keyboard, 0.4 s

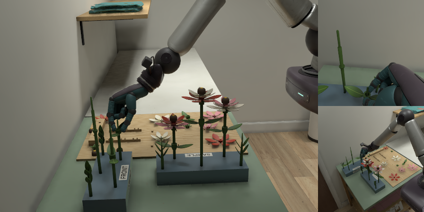R -129 389 930, -15 86 -48, -96 -2 27, 4, tips 15 34 124, 16 60 125, 7 44 67, -10 41 60, -22 40 55. Base. Camera 532, -1 33 94, 100 4 0

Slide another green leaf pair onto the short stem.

> d1 f13 x3
